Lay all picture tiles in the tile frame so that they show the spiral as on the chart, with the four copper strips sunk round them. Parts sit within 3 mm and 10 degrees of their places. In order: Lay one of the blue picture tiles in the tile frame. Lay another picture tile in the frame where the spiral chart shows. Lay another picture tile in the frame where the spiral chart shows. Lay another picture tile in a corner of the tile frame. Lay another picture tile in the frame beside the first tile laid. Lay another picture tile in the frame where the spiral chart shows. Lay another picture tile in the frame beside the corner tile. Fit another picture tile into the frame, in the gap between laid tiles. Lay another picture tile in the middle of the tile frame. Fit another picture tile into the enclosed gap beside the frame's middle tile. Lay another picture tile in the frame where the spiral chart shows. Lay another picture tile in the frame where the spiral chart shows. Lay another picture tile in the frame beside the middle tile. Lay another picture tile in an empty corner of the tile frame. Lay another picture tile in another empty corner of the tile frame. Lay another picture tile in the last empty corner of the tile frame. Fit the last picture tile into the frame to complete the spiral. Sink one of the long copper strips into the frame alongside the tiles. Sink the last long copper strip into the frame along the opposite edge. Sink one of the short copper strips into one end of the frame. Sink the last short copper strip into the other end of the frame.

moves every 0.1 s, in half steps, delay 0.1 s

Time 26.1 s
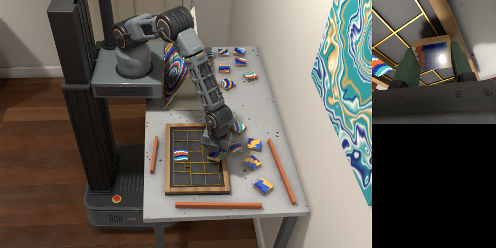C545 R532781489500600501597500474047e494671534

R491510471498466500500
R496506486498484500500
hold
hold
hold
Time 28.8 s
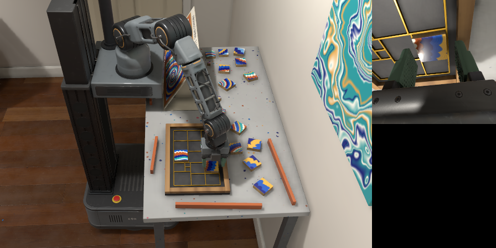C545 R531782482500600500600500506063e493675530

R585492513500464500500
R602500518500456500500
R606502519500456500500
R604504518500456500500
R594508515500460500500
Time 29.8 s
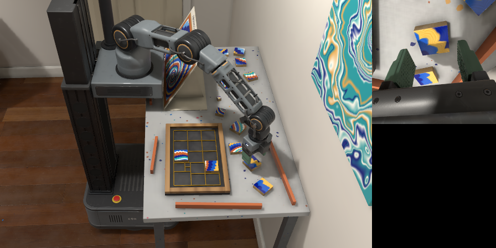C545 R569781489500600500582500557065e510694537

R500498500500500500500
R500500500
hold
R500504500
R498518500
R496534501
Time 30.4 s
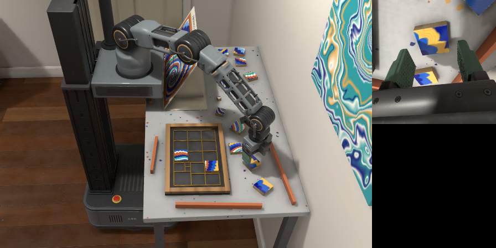C545 R569782489500600500582500557065e510694536

R496542501
R498538502
R500526502
R502514500
hold
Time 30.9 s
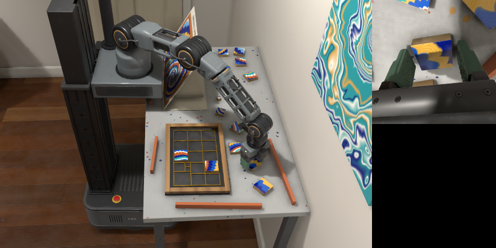C545 R568790489500600500582500557065e511700536

hold
hold
R500500500500500500480
hold
hold
hold
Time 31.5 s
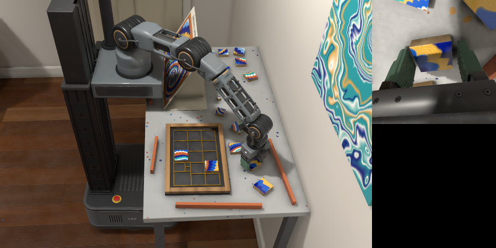C545 R569791489500600500582500557060e511701536

hold
hold
R500500500500500500494
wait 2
R500482500
R496464503
R485450508500506500500
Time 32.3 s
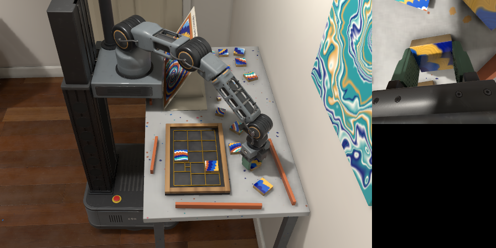C545 R569790489500600500582500557051e511700536

R468450515500514500500
R440464530500524500500
R414482544500534500500
R399496553502542502500
R393500556502546502500
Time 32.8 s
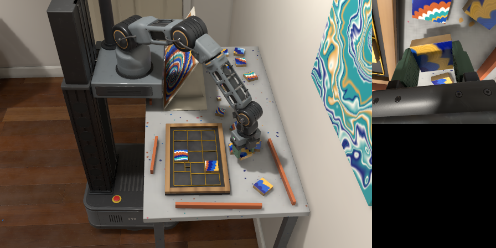C545 R556780495501600499591500542051e505679539

R393504554500544502500
R403508550500540502500
R427510538500530502500
R455510523500520500500
R480508511500510500500
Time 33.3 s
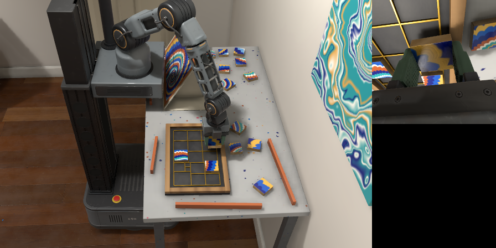C545 R531782508500600500600500507051e496664542

R492504503
hold
hold
R500508500
R500516502
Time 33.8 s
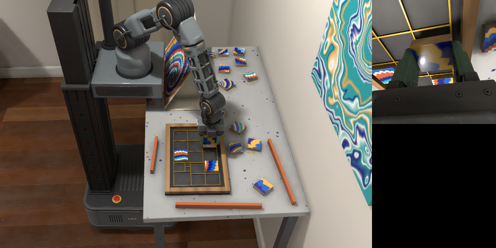C545 R528783509500600500600500503051e495663542

R500520500
R500518500
R500516500
R502516500
hold
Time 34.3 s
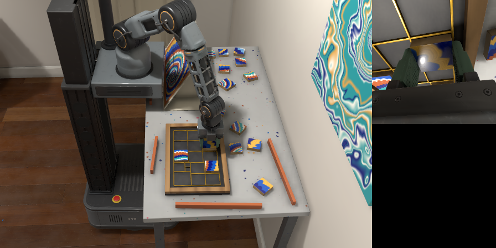C545 R528788510500600500600500503051e497667540

hold
hold
R498500500500500500510
R498500500500500500506
hold
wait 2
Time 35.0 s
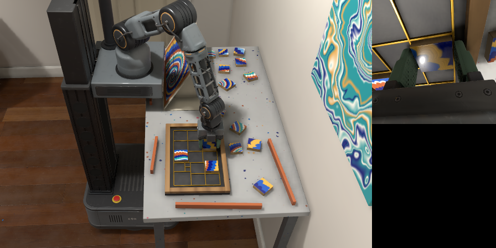C545 R528789510500600500600500503057e497667540

hold
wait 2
R502484500
R503468504500500500508
R505458517
R510460537500502500500
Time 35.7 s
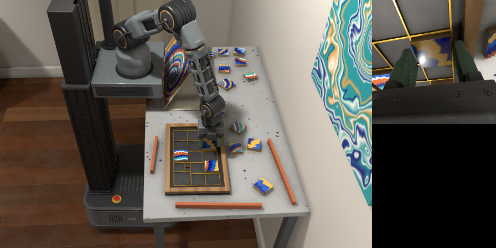C545 R529785510500600500600500503057e496665541

R522474571500504502500
R531490602502504502500
R538500624502504500500
R539500627500506500500
R539500631500506500500
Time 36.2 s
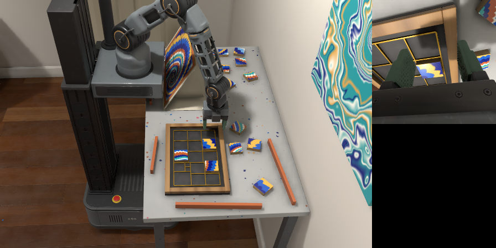C545 R535780530500600500600500500065e499658554

R540500633500506500500
R540500633502506500500
R539500631502506500500
R539500631502506500500
R540500633500506500500
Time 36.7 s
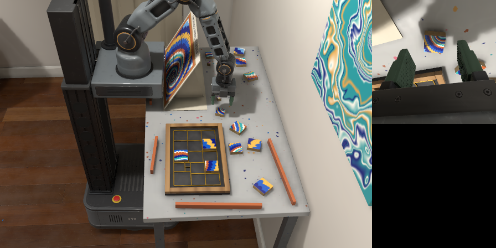C545 R545780565500600500600500494065e505656574

R540500633500506500500
R542500633502506500500
R541502631502506500500
R541502631502506500500
R542500633502506500500
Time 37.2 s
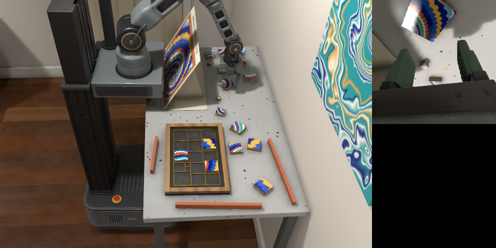C545 R555780601500600499599500488065e509660594

R542500633502506500500
R542502633500506500500
R542502635500506500500
R542502635502506498500
R539502631502506498500
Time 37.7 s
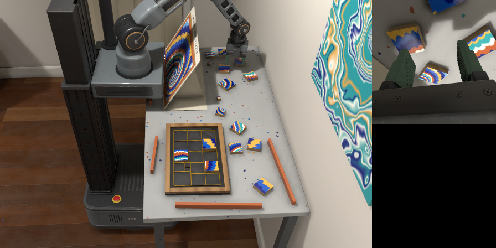C545 R565780636499600499598501483065e512670612

R538506625502506500500
R537508616502504500500
R528510589502504500500
R517510556
R510506525
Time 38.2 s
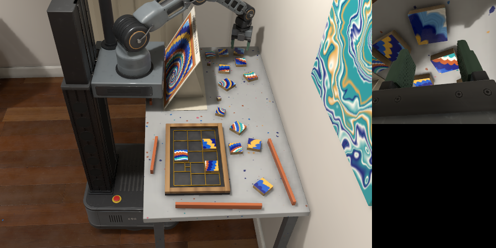C545 R574781667500600499598500478065e514688626

hold
R502500500
hold
R500502500
R496516503
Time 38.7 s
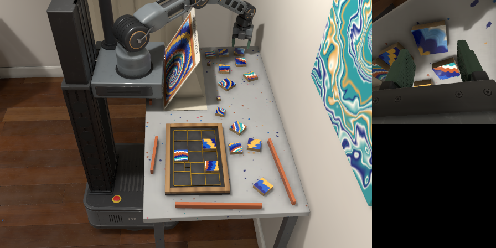C545 R575782670500600500597500478065e514692628

R495534505
R497542505
R498538502498502500500
R498524500
R500514500
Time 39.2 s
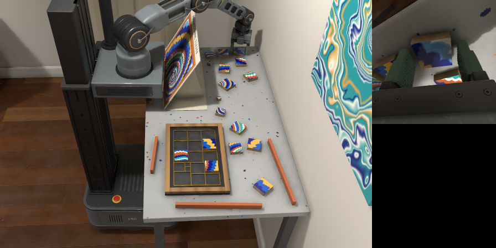C545 R574790671500600499597500477065e515697629

hold
hold
hold
R500500498502500500481
hold
hold
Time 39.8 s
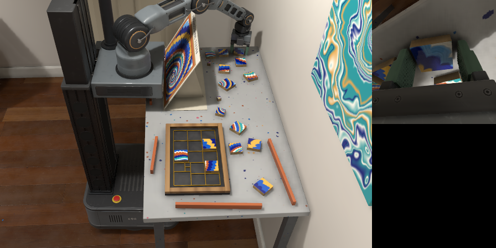C545 R574791671500600500597500477065e515699629

hold
hold
hold
hold
R500500500500500500493
R500500500500500500504
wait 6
R500482500
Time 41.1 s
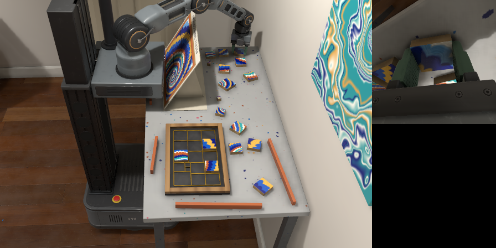C545 R574791671500600500597500477051e515698629

R500464498
R495450485500498500500
R488450465
R479464434500496500500
R469482406498496500500
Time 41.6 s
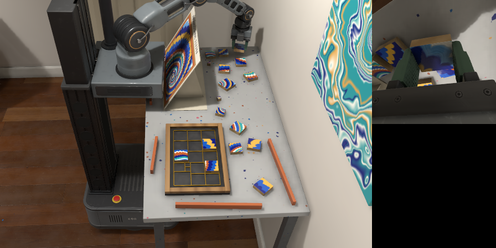C545 R573781666500600500598500478051e514689627

R464494386498494500500
R463498380500494500500
R460500379500494502500
R460500379498494502500
R460500379498494500500
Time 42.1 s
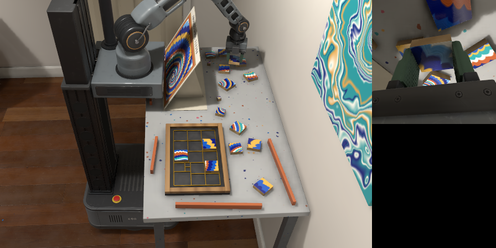C545 R563780635500600500599500483051e511670613

R462500376500494500500
R462500378500494500500
R462500378498494500500
R461500381498494500500
R460498379498494500500
